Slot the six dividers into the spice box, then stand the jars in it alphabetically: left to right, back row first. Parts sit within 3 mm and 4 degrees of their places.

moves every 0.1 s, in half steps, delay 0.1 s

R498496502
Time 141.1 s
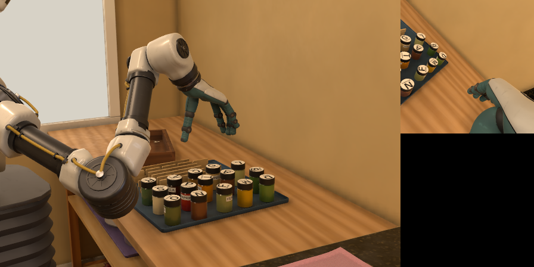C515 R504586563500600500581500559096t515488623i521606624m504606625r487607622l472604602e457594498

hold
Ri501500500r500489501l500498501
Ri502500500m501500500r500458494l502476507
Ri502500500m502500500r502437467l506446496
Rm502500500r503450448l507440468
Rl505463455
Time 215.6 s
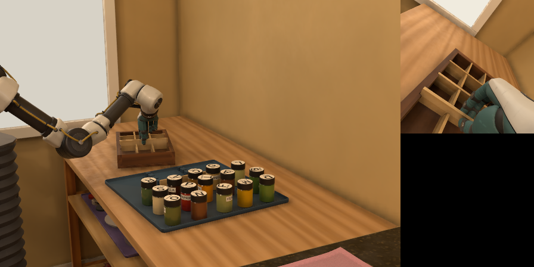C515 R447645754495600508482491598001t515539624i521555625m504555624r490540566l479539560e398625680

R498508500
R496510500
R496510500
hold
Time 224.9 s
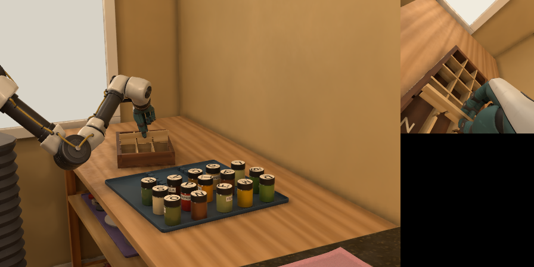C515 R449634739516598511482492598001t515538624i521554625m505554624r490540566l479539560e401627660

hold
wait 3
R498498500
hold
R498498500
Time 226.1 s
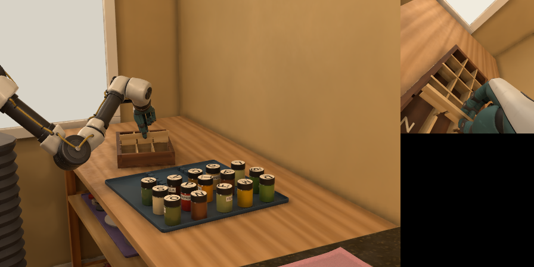C515 R449636739514599508482494598001t515538624i521554625m505554624r490540566l479539560e400627664

hold
hold
hold
hold
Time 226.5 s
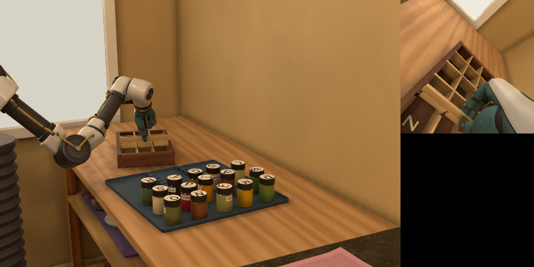C515 R449638740514599505482498598001t515538624i521554625m505554624r490540566l479539560e400627665

R498500498500502500500
R498504498
R498510498
R498516498
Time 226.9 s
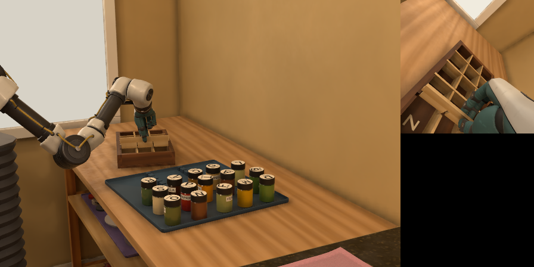C515 R449639739513599505483498599001t515538624i521554625m505554624r490540566l479539560e399628665

R498520500
R498518500
R498514498
R498510496
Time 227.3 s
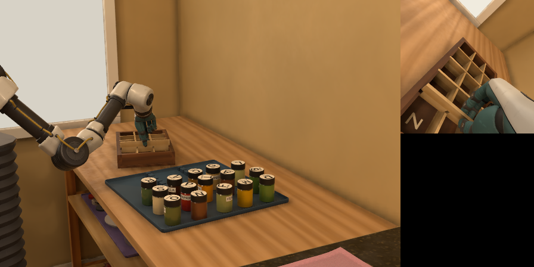C515 R449643739513599505483498599001t515538624i521554625m505554624r490540566l479539560e398629664

R498506500
R496502504
hold
R498498500
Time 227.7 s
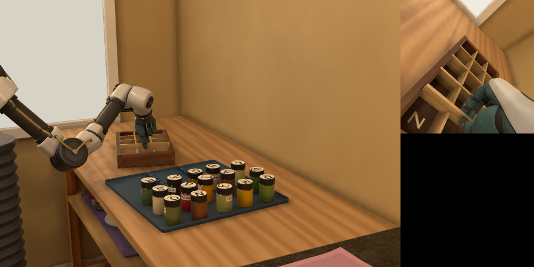C515 R449645740513599505483498599001t515538624i521554625m505554624r490540566l479539560e397630664

hold
R498496498
hold
hold
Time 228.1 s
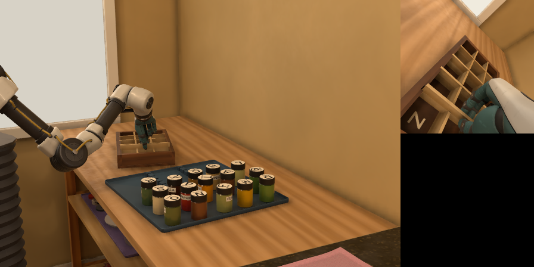C515 R449645739513599505483498599001t515538624i521554625m505555624r490540566l479539560e398630664

R496500498
R496504498
R496508500
R498510502
R498510500
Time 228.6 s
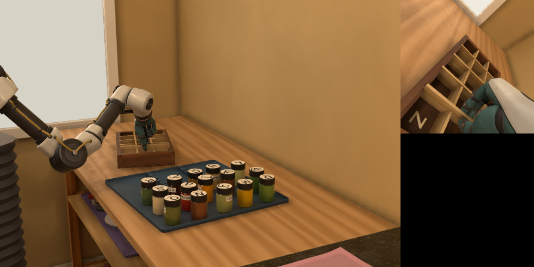C515 R449647739513599505483498599001t515538624i521554625m505554624r490540566l479539560e397630664

R498510500500502498500
hold
hold
hold
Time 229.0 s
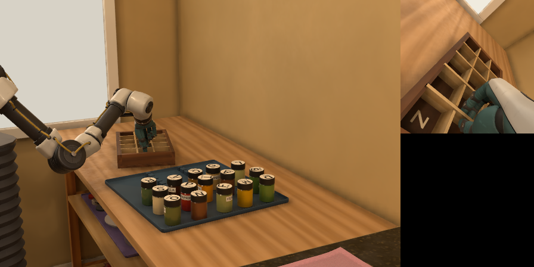C515 R449649739514599504484498599001t514538624i521554625m505554624r490540566l479539560e396631664

Rt500501500i500500501m499500501
Ri500500501m500500501
Rt500499500i500501500m500501500
Rt500497500i500504500m500503499
Rt500495500i500507500m500505499
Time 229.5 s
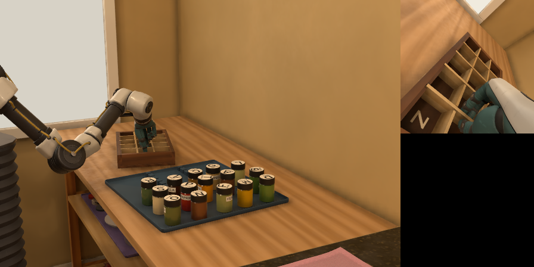C515 R449649739514599504484498599004t514537624i521555626m504556625r490540566l479539560e396631664

Rt500484500i500515500m500517501
Rt501476500i501524499m501525501
Ri502520499
Rm501511500
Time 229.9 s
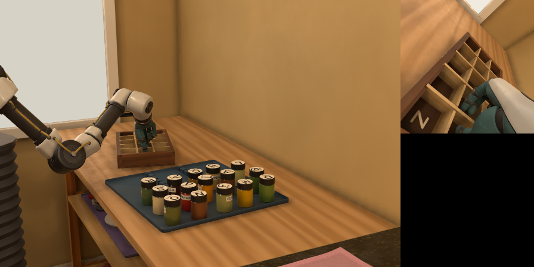C515 R449649740514599504484498599043t515518624i521576626m505577625r490540566l479539560e396631664

Ri502504500
Rm501501500
hold
hold
